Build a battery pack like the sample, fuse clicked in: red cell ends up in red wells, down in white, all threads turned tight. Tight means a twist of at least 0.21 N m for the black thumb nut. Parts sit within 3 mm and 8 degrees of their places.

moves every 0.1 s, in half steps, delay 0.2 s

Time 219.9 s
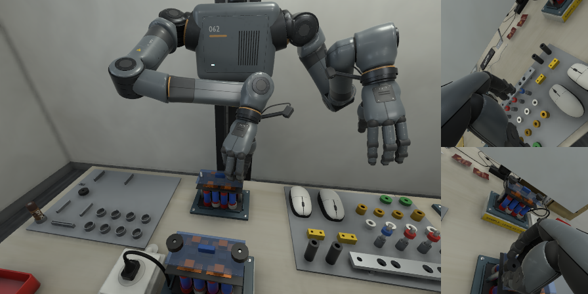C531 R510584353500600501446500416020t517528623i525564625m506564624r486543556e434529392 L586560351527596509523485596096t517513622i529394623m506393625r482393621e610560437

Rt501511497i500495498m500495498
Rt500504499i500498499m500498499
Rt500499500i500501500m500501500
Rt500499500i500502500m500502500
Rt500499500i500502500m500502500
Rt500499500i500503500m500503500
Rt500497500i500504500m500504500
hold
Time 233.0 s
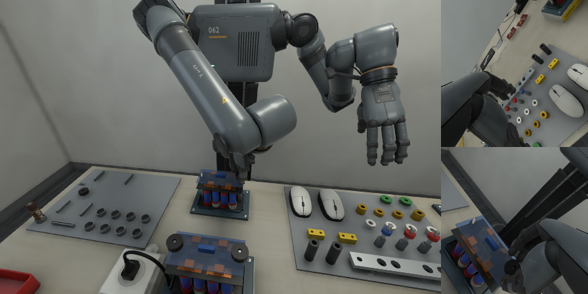C531 R508584353499600501462499592032t517522624i526570624m506571624r487540567e467495383 L586561351528596509523485596096t517513622i529394623m506393625r482393621e610561436

R502502501502400501500
R503502499500428500500
R503500499500468500500e499490502
R502500501500492500500
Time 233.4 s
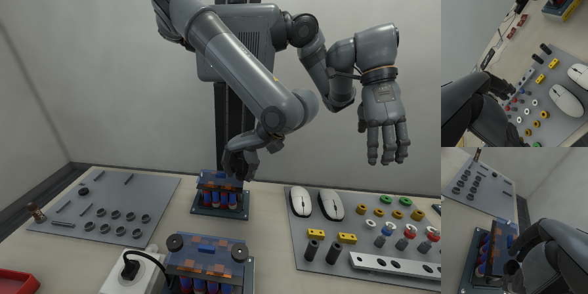C531 R508583352498600502411498545032t517522624i526570624m506571624r487540567e475488385 L586560351528596509523485596096t517513622i529394623m506393625r482393621e610561436

R500502500
hold
R500500500498500499500t500505500i500496500m500495500
R502502501
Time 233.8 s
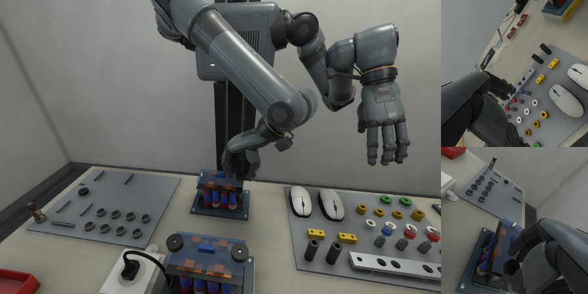C531 R508583352498600502409498542032t517522624i526570624m506571624r487540567e474489384 L586560351528596509523485596096t517513622i529394623m506393625r482393621e610560437

R502502501499500497500t500505500m500495500
Rt500499500i500496500m500495500
Ri500496500m500495500
R499500502i500496500m500501500
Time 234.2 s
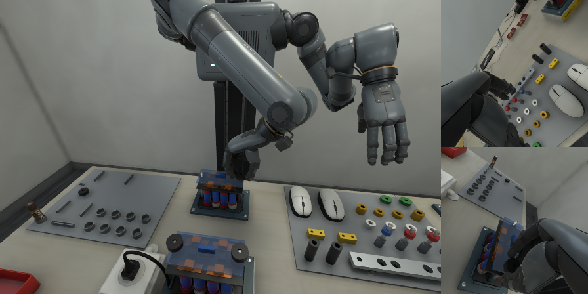C531 R509584352500600501409499541023t517526624i525566624m506566625r487540567e473488384 L586560351528596509523485596096t517513622i529394623m506393625r482393621e610560437

R499500502500512500500t500501500i500501500m500499500
R500500500500532500500t500507499i500499500m500497499r500500499
R500500500500560500500t500512498i500496499m500494498r500500497
R499502502500590500500t501510498
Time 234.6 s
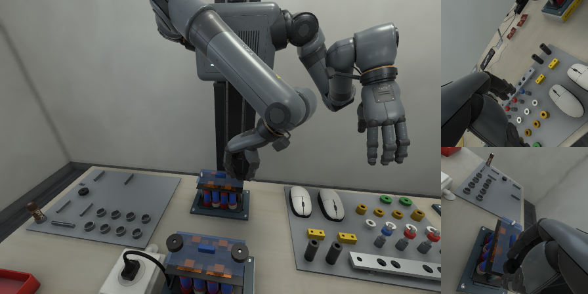C531 R508584353500600501414499551023t517525624i525565625m506564625r487540566e473490384 L586560351527596509523485596096t517513622i529394623m506393625r482393621e610560437

R499502502501608498500t501510497i500495498m500494497r500500497
R499500502501612498500t502511497i500494498r500500497
R499500502500614500500t502513496m500493497r500500497e429508494
R499500502500614500500t502515496i499493498r500500497
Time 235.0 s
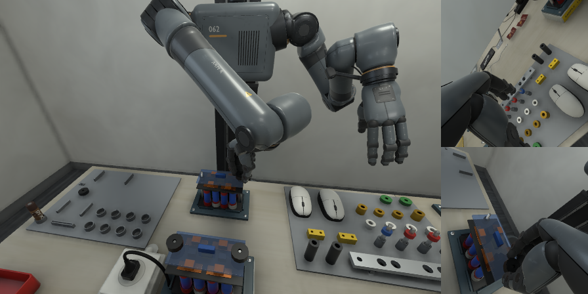C531 R509584353500600501473499596020t517527623i525564624m506563624r487540563e464498382 L586560351527596509523485596096t517513622i529394623m506393625r482393621e610560437

R499500502501614498500r500500497
R499500502499612497500
R499500502498612499500r500501498
R501500503498612499500e405468529
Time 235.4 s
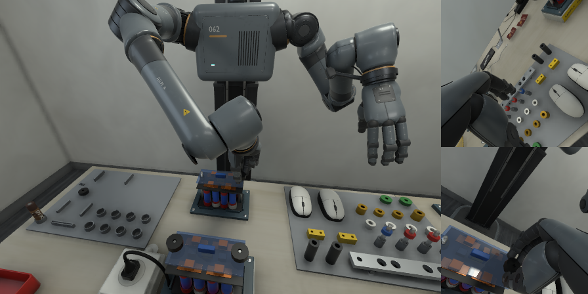C531 R509584353499600501555499583020t517527623i525564624m506563624r487540559e443496383 L586560351527596509523485596096t517513622i529394623m506393625r482393621e610560437

R501500503499614497500
R501500503499614497500r500501499
R502500501498612499500
R502500501500612500500
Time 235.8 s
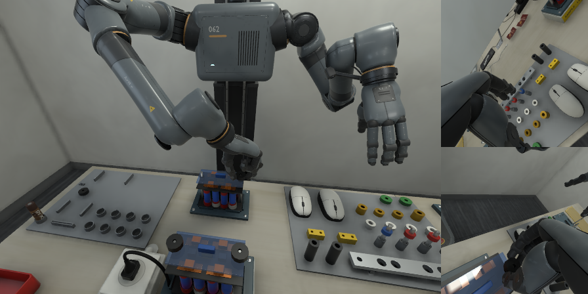C531 R509584354500600502599500512020t517527623i525564624m506563624r487541558e426488389 L586560351527596509523485596096t517513622i529394623m506393625r482393621e610560437

R503500502500612500500
R503500502498612499500e591402496
R503498499497614501500
R500498500499614502500
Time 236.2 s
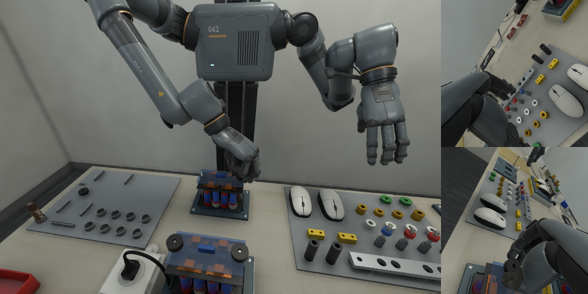C531 R510584353501600503574501433020t516527623i525563624m506563624r487542557e435470391 L585560351528596509523485596096t517513622i529394623m506393625r482393621e610560437

R498500499498612503500
R498500496498610503500e596488500
R498498496498608503500e533538480
R496500500498610503500e499574467
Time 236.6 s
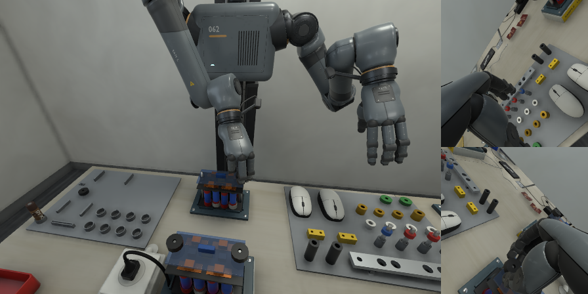C531 R509584352502600502498502400020t516527623i525563624m506563624r487542557e458461391 L586560351528596509523485596096t517513622i529394623m506393625r482393621e610560437

R496500500501608503500
R497500501501600503500
R499500502501576503500
R499500502501536503500
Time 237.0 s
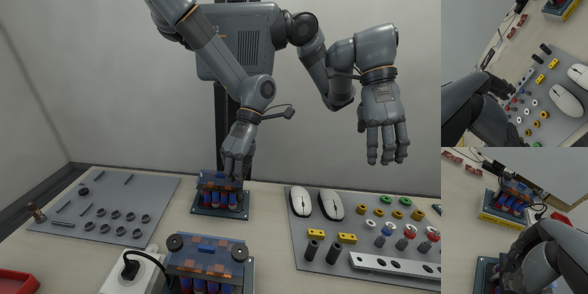C531 R509584352501600501426501432020t517527623i525563624m506563624r487542557e461475385 L586560351528596509522485596096t517513622i529394623m506393625r482393621e610560437

Rt503512497i500495498m500495498r500501499
Rt503510498i500496499m500496499
R500498500500500500500t502511498
Rt501513497i500495499m500495499
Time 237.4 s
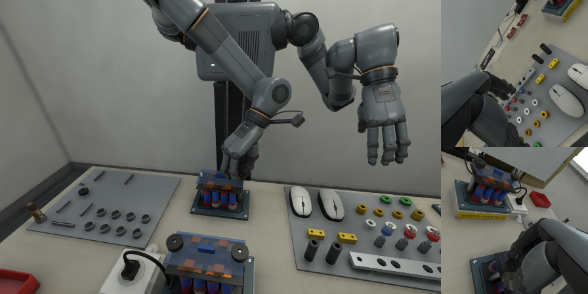C531 R509584352500600501416501445020t518527623i525563624m506563624r486543556e463477385 L586560351528596509523485596096t517513622i529394623m506393625r482393621e610560437

R500500500t501510498m500496499
Rt501505499i500497499m500498499
Rt500501500i500499500m500500499
Rt500499500i500501500m500501500
Rt500499500i500502500m500502500
Rt500498500i500503500m500502500
Rt500498500i500503500m500503500
Rt500497500i500503500m500503500
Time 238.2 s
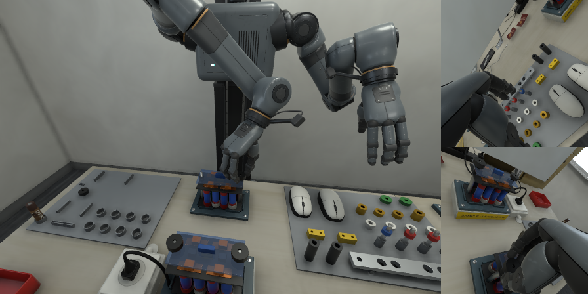C531 R509584352500600501416501445026t518524624i525567624m506566624r486543556e463477385 L586560351528596509523485596096t517513622i529394623m506393625r482393621e610560437

Rt500498500m500504500r500499502
Rt499500500i500502500r500499505
Ri500502500r500499505
Rm500501500r500499505
Rm500501500r500499505
Rr500499505
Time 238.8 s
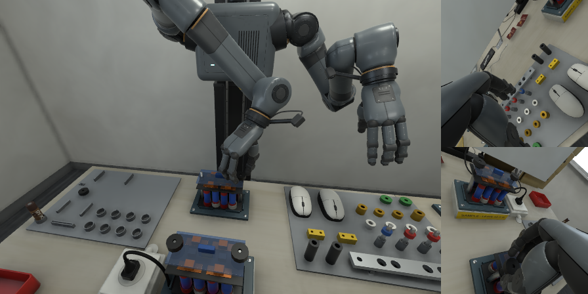C531 R509584352500600501416501445031t517523624i526570624m506570624r487542561e463477385 L586560351528596509523485596096t517513622i529394623m506393625r482393621e610560437

R500498500499500502500
R502498501499490502500
R502500501502470501500
R500500500502444501500e480474506
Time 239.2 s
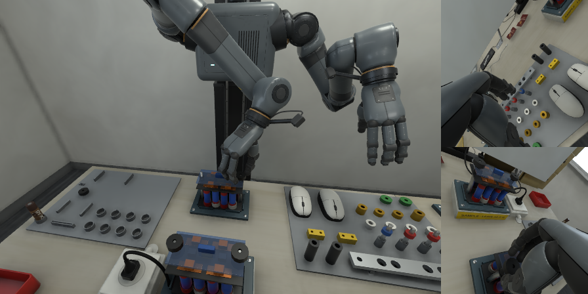C531 R509584352500600501417500444031t517523624i526570624m506570624r487541566e463477385 L586560351528596509523485596096t517513622i529394623m506393625r482393621e610560437

R498498499500414500500
R500500500500394500500e445462514
R501500503501386498500
R500500504501386498500e401498513
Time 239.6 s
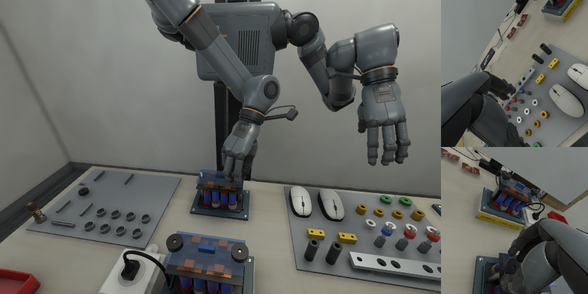C531 R509584352499600501455500411031t517523624i526570624m506571624r487541566e456470387 L586560351527596509523485596096t517513622i529394623m506393625r482393621e610560437

R498500503501386498500
R499500502501386498500
R497500501500386500500
R497502501500386500500
